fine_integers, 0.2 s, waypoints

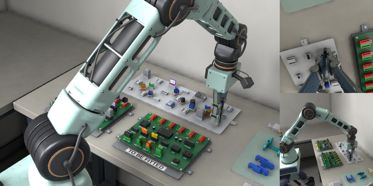R 563 -90 31, 0 0 -100, -100 -5 0, 4. Base. Camera -336 -493 749, 66 51 -55, 63 -78 3
56279,-8953,3102,22758,-21645,-5,394,0,0,0

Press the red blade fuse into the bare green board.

56199,-9014,3402,22762,-21646,-7,1,13,-21,0
